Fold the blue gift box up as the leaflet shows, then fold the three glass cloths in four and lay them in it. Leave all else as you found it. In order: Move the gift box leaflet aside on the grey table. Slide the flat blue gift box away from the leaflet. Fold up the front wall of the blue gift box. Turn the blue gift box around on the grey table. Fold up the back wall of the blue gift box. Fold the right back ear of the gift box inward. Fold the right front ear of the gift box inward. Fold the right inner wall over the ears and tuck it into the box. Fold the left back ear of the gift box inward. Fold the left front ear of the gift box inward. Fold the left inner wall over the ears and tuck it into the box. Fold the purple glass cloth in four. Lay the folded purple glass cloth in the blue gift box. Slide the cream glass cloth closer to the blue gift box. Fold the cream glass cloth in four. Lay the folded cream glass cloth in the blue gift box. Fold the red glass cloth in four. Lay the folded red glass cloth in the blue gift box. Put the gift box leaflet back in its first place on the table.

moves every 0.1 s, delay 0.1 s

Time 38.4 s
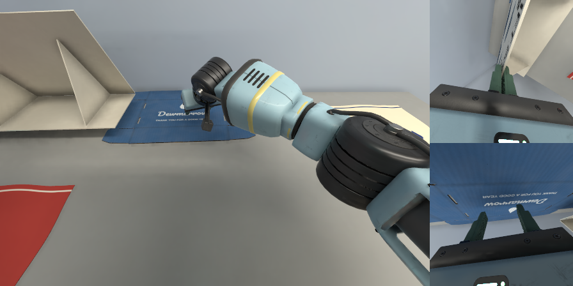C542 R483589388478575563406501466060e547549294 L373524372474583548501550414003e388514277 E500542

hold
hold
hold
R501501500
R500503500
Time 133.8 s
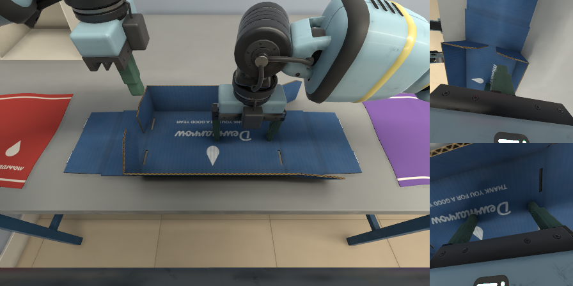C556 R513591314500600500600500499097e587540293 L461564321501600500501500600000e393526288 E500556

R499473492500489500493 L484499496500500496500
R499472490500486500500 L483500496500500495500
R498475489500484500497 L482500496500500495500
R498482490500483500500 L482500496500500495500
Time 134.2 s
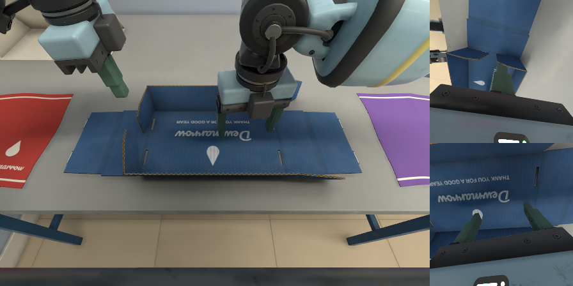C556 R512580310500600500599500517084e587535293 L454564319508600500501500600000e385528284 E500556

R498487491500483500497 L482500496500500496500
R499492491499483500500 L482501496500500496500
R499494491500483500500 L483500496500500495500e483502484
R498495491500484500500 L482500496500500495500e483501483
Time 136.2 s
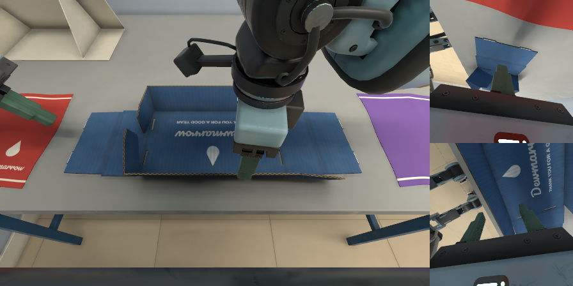C556 R509570290499600500512500599070e585529293 L419575312556583499501500600000e354541245 E500556

R499521494500490500500 L489512498500500493500
R500528498 L492515499500500495500
R500532501500499500494 L495517499500500497500
R500533502 L498519500
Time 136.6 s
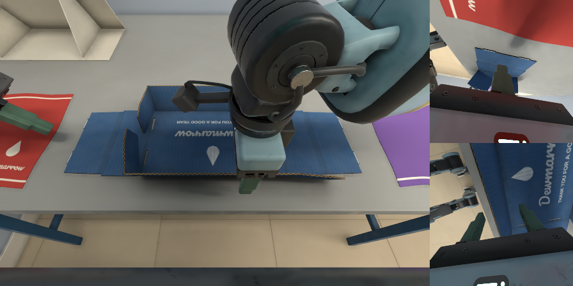C556 R509580288500600500500500600070e585535294 L415581311564577499501500600000e353543240 E500556

R500531501500500500496 L499519500
R500525501 L500515500
R500517501 L500510500
R500508501e501501500 L500505500
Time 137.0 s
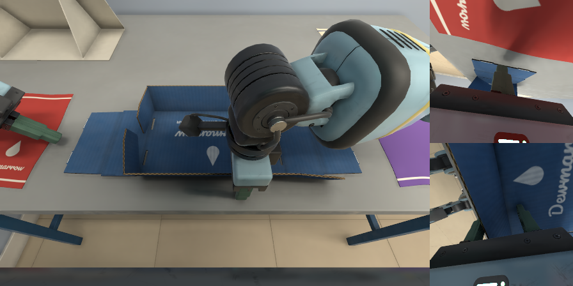C556 R509592289500600500500500600060e586543294 L414588311564577499501500600000e353544239 E500556

hold
R500505500
hold
hold
hold
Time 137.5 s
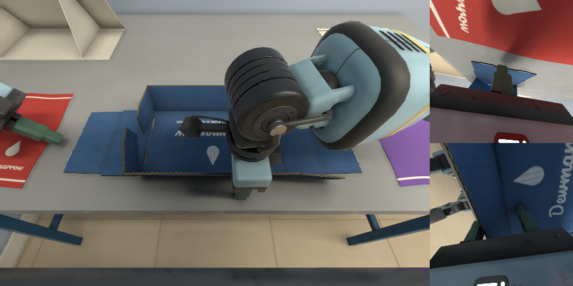C556 R509592289500600501500499600060e586542294 L414589311564577499501500600000e353544239 E500556

R500504501498500500493 L500500501
R500502502498500500486
R500501501
R500500501499501500466
R500499502
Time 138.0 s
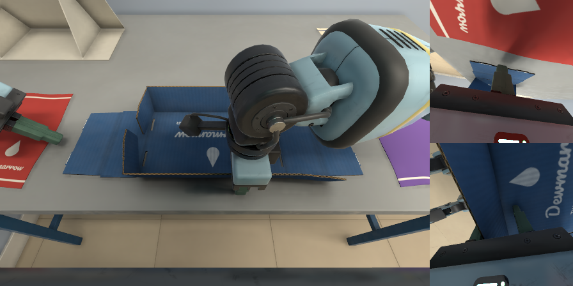C556 R509592289500600500500500600046e586542294 L414589311564577499501500600000e353544239 E500556

R500499503
hold
hold
hold
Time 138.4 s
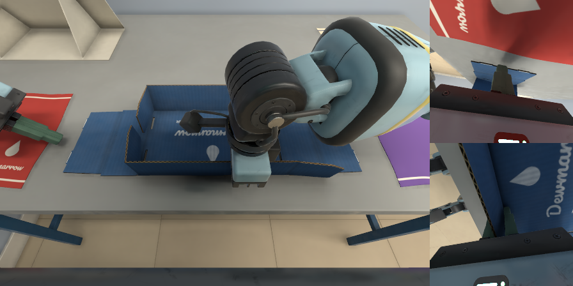C556 R509591290500600500501500600013e586542294 L414589311564577499501500600000e353544239 E500556

R500500500500500499494
R500500500500500499494
hold
R500500500499500500495
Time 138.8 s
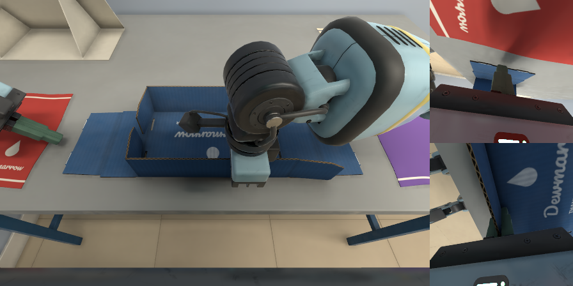C556 R509591290500600500501500600003e585542294 L414589311564577499501500600000e353544239 E500556

hold
hold
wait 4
R500499500500500502500
R500497500500500503500
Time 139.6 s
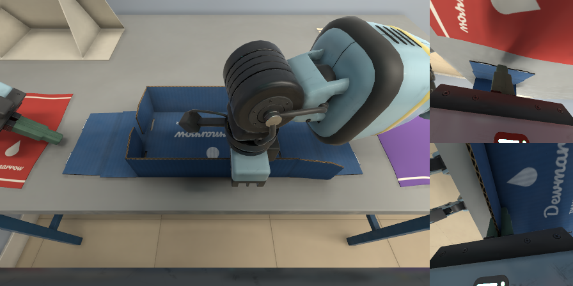C556 R509591290500600499501501600003e585542294 L414589311564577499501500600000e353544239 E500556

R500496500500500505500
R500496500500500506500
R501497500500500505500
R500497500500500504500
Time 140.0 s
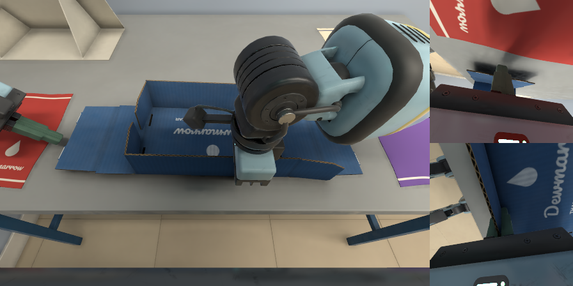C556 R509590290495600500501500600003e588542293 L414589311564577499501500600000e353544239 E500556

R500498500499500503500
hold
hold
R500501500500500501500 L505502498
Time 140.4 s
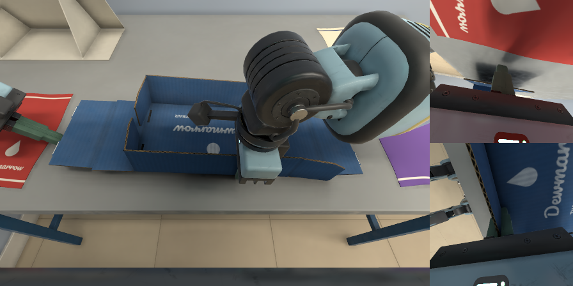C556 R509589290491600500500500600003e590543292 L414589311564577499501500600000e353544239 E500556

L510503497e500498500
L514503498e500497501
L516501500
L514501500
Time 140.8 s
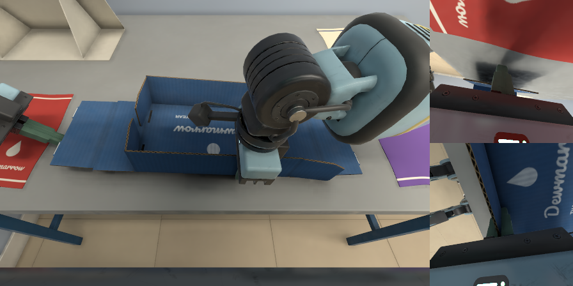C556 R509589291492600500500500600003e590543292 L418590311564577500501500600000e353544240 E500556

L510501500
L506501500
hold
R499502500500500499500
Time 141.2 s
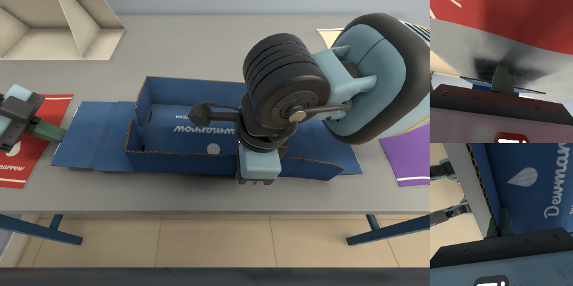C556 R509589291492600500500500600003e590543292 L423591310564577499501500600000e353545242 E500556

R499504500500500497500
R499504500500500496500
R499504500500500496500
R499505500500500496500
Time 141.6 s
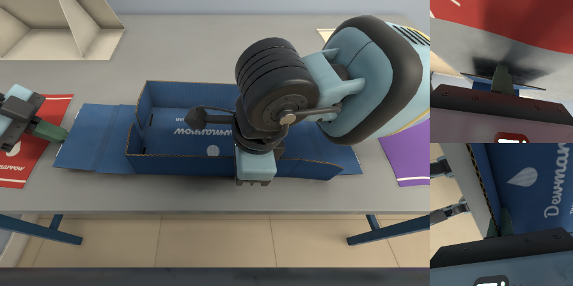C556 R509591291496600500501500600003e588543293 L423591311564577499501500600000e353545242 E500556

R500505500 L500499500
R500504500500500499500 L500496500
L501493500
L502490500
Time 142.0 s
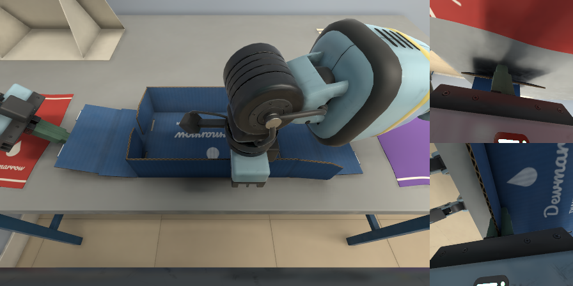C556 R509592291500600500501500600003e585542294 L423590311564577499501500600000e353545242 E500556

L502488500499499501500
L503486500496494502500
L504485500492490503500
L505484500491488503500
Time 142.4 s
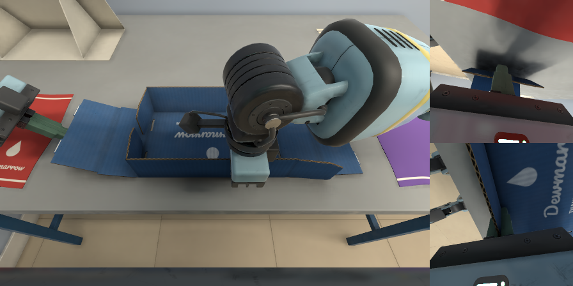C556 R509592291500600500501500600003e585542294 L424585310563578500497503600000e353544242 E500556

L506484500490488503500
L507483500490487505500
L508484501491487507500
L509484500492487509500
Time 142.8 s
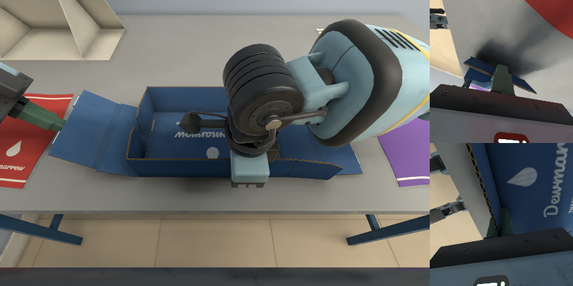C556 R509592291500600501501499600003e585542294 L426578310558582500478516596000e355542245 E500556

L510484500492486509500
L512484500492486509500
L512486500492486509500
L513487501493486509500e511488521
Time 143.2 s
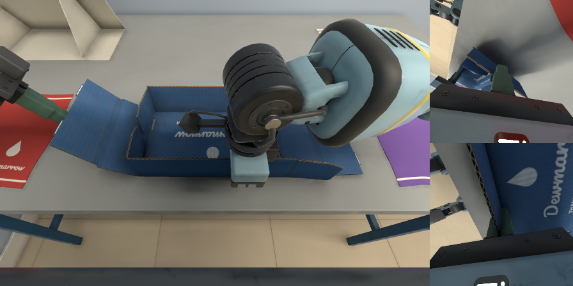C556 R509592291500600501501499600003e585542294 L431571310546589500456522587000e357539252 E500556

L514487501494485509500e512487521
L515489500494485509500e512488520
L514491500494485508500
L514491500495485508500
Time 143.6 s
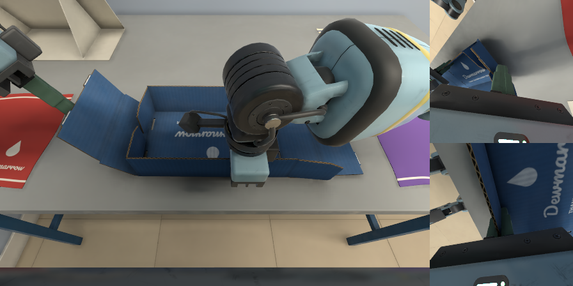C556 R509592291500600501501499600003e585542294 L437565310533594500435522573000e363534261 E500556

L514492500496485508500
L514493501496485507500
L514494501496484506500
L514495501497484506500
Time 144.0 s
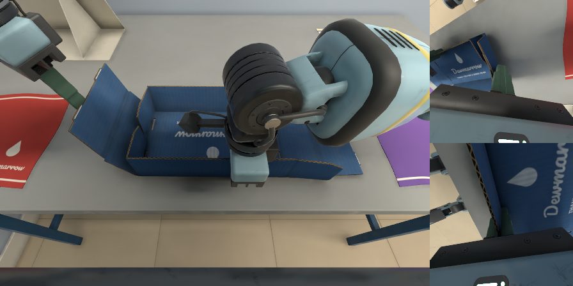C556 R509592291500600501501499600003e585542294 L443562310521598500418518554000e369529269 E500556

L514496500498485507500
L513496500498485506500
L512497500498484505500e513489510
L510498500498484504500e512488508
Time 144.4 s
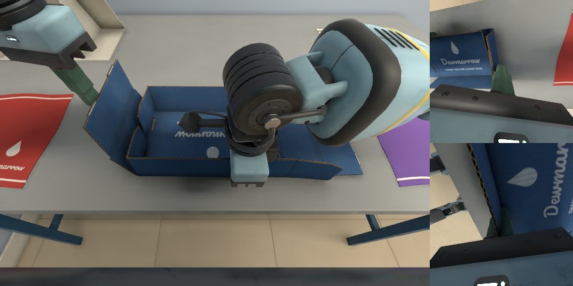C556 R508592291501600501501499600003e585542294 L448559310511599500406510533000e376525276 E500556

L510499500499484504500
L509499501499485503500
L507500501499486503500
L503500501499491501500
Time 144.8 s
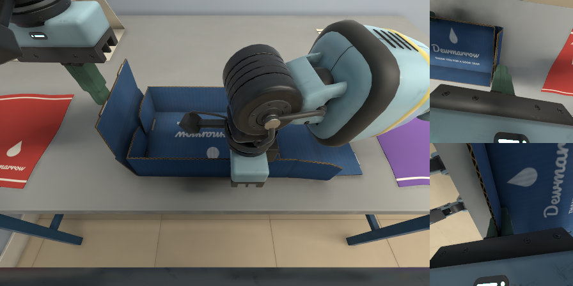C556 R509592291501600500501500600003e585543294 L453559310505600500400505509000e381521279 E500556

L502500500500497500500
hold
hold
L500500500
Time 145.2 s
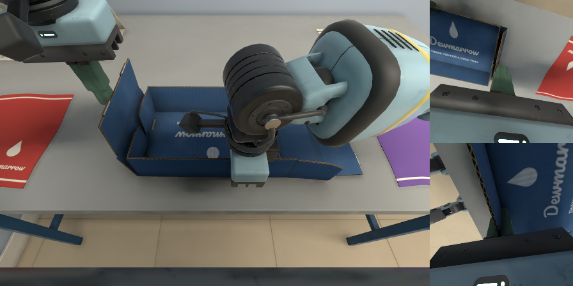C556 R509592291500600500501500600003e585542294 L454559310503600500400503500000e383520280 E500556

hold
hold
L500499500
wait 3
L502500500500500502500
L505501500500500504500
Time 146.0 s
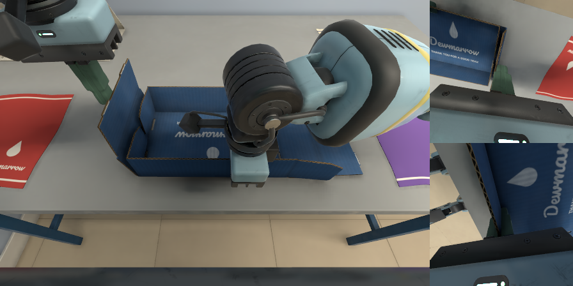C556 R509592291500600500501500600003e585542294 L453559310503600500400503501000e382520280 E500556

L509501500
L511501500500500501510
L511502500500500500508
L511503500500500500512
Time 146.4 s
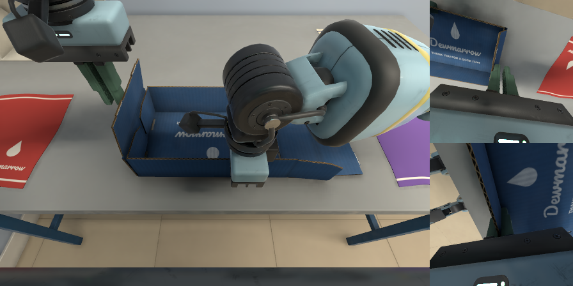C556 R509592291500600500501500600003e585542294 L457559310499600500400499501009e386519283 E500556

L509505500
L508506500500500499521
L506508501
L505509501500500500516
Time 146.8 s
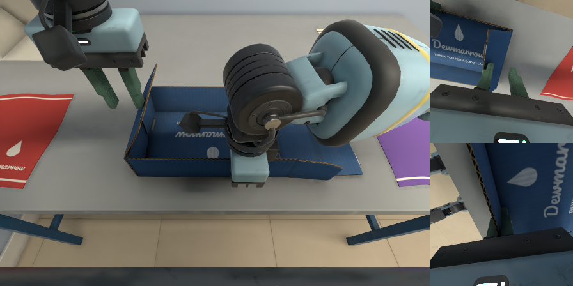C556 R509592291501600500501500600003e585542294 L461561310500600500400500501032e389519285 E500556

L503512501
L503512500500500500516
L500514500
L500514500500500499503
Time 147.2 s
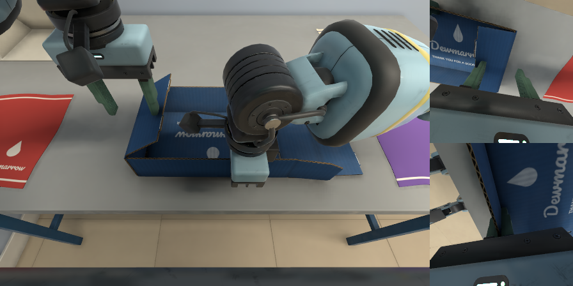C556 R509592291501600500501500600003e585542294 L462566310499600501400499501062e390522286 E500556

L499516500e497505499
L500517500500500501494
L502515500
L503513500499500500495
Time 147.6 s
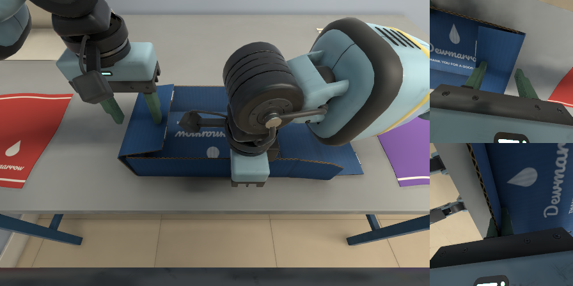C556 R509592291501600500501500600003e585542294 L463571310500600501400500501058e389523286 E500556

L502512501
L501512501500500500495
L500513501
L500516501
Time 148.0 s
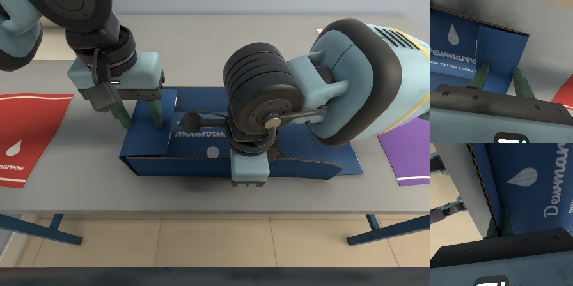C556 R509592291501600501501499600003e585542294 L463574310500600501400500501048e390525287 E500556

L500517501
hold
hold
hold
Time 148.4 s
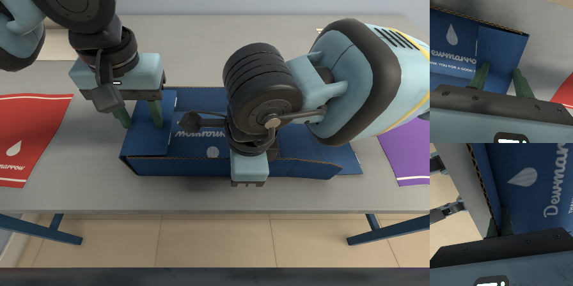C556 R509592291501600501501499600003e585542294 L463574310498600501400498501048e390525287 E500556

L500516501499500498500
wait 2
L500511501
L500505501499500498507
L499500500
L497497500500500498519
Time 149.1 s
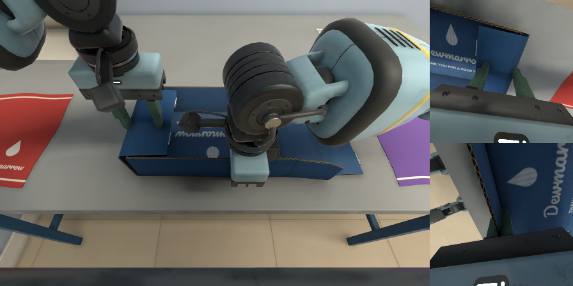C556 R509592291501600501501499600003e585542294 L463574310498600500400498501048e391525287 E500556

L494496500
L494498501500500498500
L496501501500500496500
L498503501501500493500
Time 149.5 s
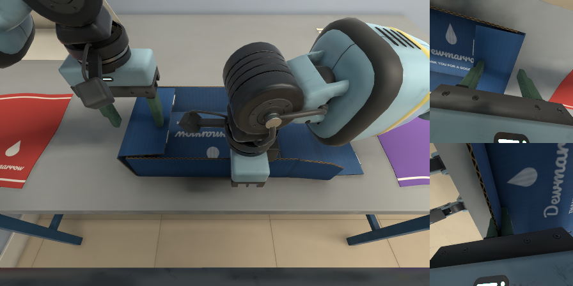C556 R509592291500600500501500600003e585542294 L461573310500600500400500501068e388525285 E500556

L500505501501500488500
L500505501500500486497e480510486
L501505500500500490497
L503504500500500494491
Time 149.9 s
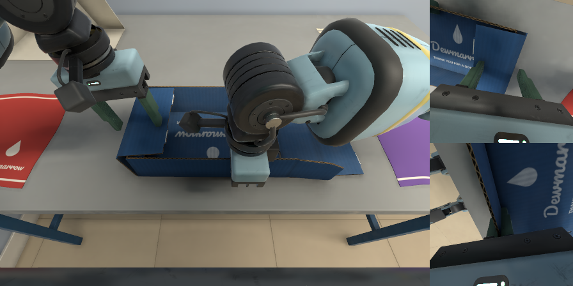C556 R509592291500600500501500600003e585542294 L461575310517599500401517501067e381530281 E500556

L506502500
L507501500500500499497
L507501500500500500500
L505502500
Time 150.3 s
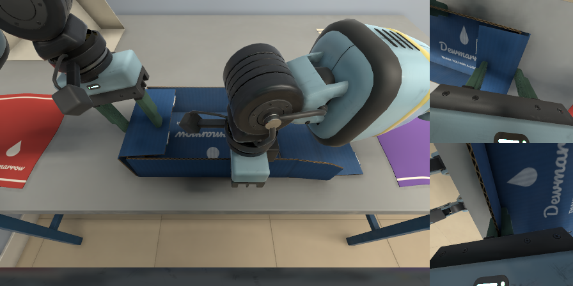C556 R509592291500600500501500600003e585542294 L463575310523597500403523501056e380531280 E500556

L503501500
L501501501
L500503501500500501500
L500506501500500502497
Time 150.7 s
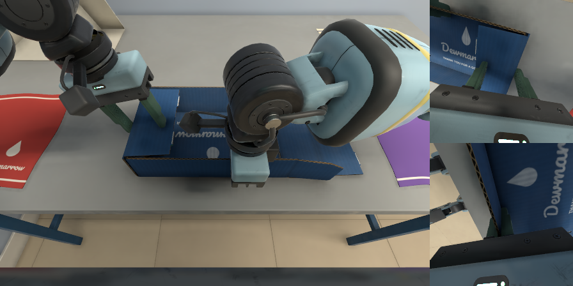C556 R509592291500600500501500600003e585542294 L464576310522597500403522501056e381531281 E500556

L500508500500500504500
L499509500500500505494
L499509500500500505500
L499508500500500504500
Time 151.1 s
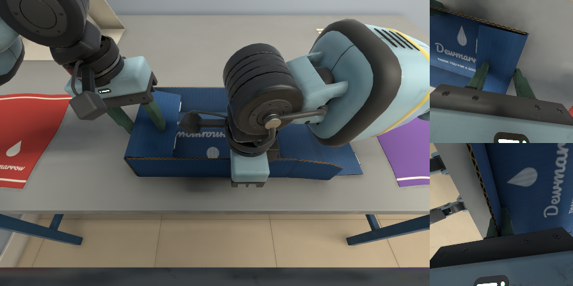C556 R509592291500600500501500600003e585542294 L464578310518598500402518501049e383531283 E500556

L499505500
hold
hold
hold
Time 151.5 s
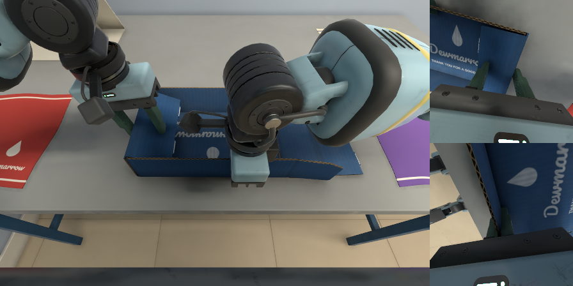C556 R509592291500600500501500600003e585542294 L464580310514599501401514501049e384531283 E500556

hold
L499505500499500503494
L498508500499500505488
L498508501500500505500
L498509501500500504490
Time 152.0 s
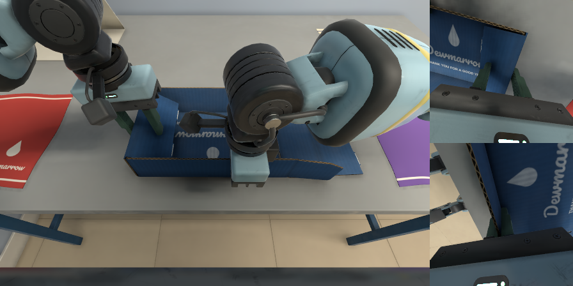C556 R509592291500600500501500600003e585543294 L463580310510599500401510501040e385531284 E500556

L498509500500500504500
L499509500500500504490
L498509500500500504500
L499508500500500503490
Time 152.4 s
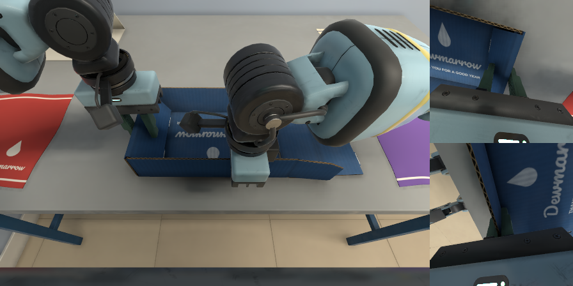C556 R509592291500600500501500600003e585543294 L461583310503600500400503501025e387531285 E500556

L498507500500499502500
L498507500500499501490
L496507500499500500490
L495507500499500500490
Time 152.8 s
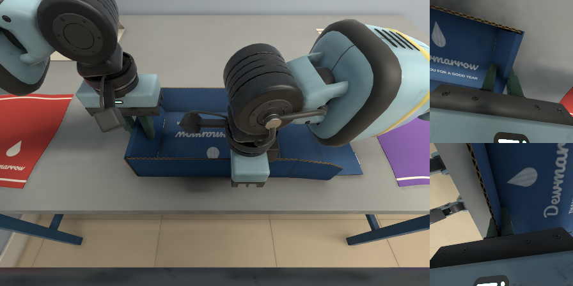C556 R509592291500600500501500600003e585543294 L461583310500600501400500501020e387530286 E500556

L495507500
hold
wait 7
L495506500
L495504500
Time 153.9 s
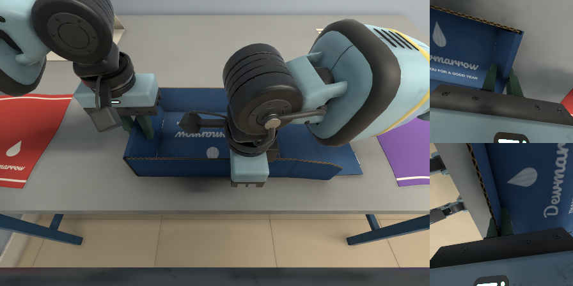C556 R508592291500600500501500600003e585542294 L460583310502600500400502501019e386531285 E500556

L496502500
L496500500
L497499500
L497498501
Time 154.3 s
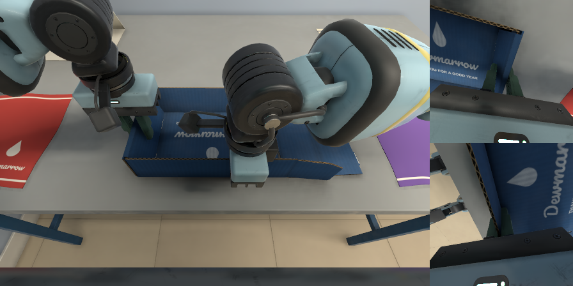C556 R508592291500600500501500600003e585542294 L460583310502600500400502501019e386531285 E500556

hold
L498499501500500502500
hold
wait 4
L499500500500500502510
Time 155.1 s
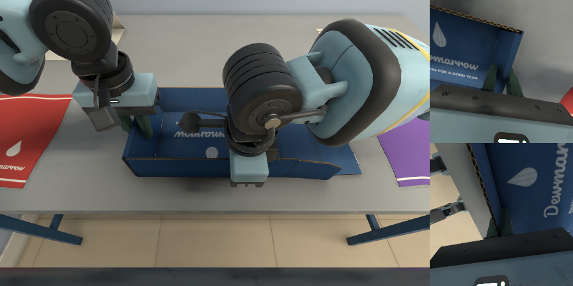C556 R508592291500600500501500600003e585542294 L460583310501600500400501501019e386531285 E500556

L500501500500500502508
L502503500
L501508501
L501512501500500501503
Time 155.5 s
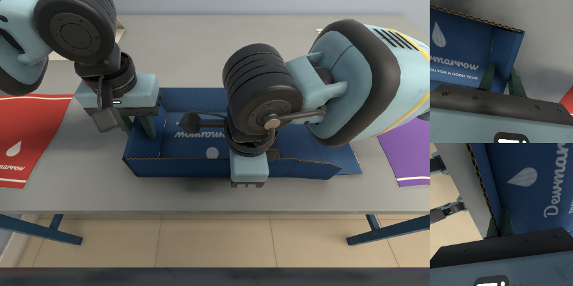C556 R508592291500600500501500600003e585542294 L460584310500600500400500501027e387531285 E500556

L501514500500500500505e501504501
L501514500e502502501
L501512500e501504501
L501508500
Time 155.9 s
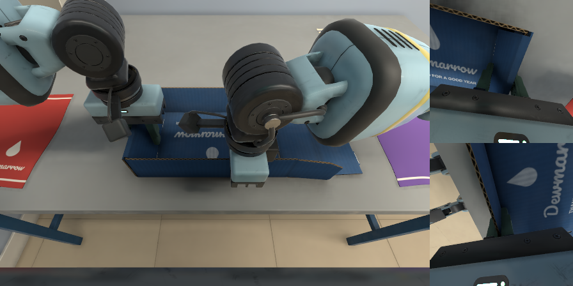C556 R508592291500600500501500600003e585542294 L461589310500600500400500501032e387532286 E500556

L500504500
hold
L500501500500499501493
hold
